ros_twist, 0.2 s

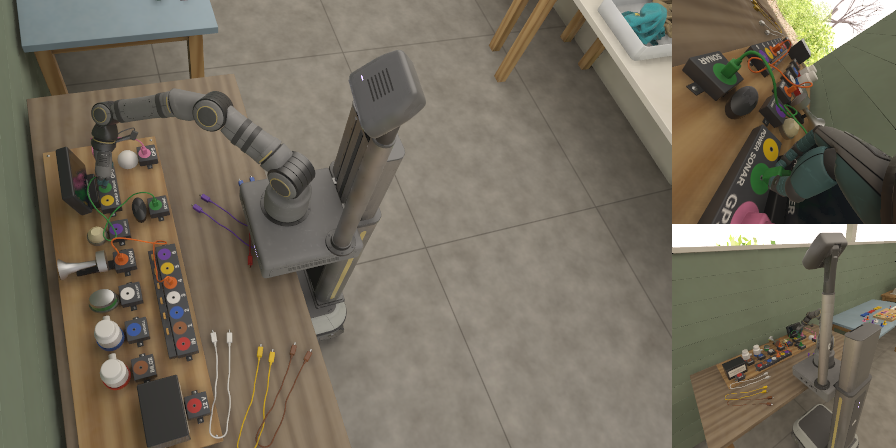R 548 -212 72, 21 -4 -98, 26 97 1, 3, tips 11 29 104, 13 50 105, 5 38 53. Base. Camera 416 755 1556, -29 -40 -87, -94 31 17

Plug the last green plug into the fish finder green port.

twist: {linear: {x: -0.007, y: -0.006, z: -0.026}, angular: {x: 0.18, y: -0.05, z: 0.00}}
gripper: {position: 0.000}
thumb: {thumb_x: 0.004, thumb_y: 0.028, thumb_z: -0.022}
index: {index_x: 0.004, index_y: -0.026, index_z: -0.023}
middle: {middle_x: 0.000, middle_y: 0.000, middle_z: 0.000}
cmd_vel: {linear: {x: 0.000, y: 0.000}, angular: {z: 0.00}}
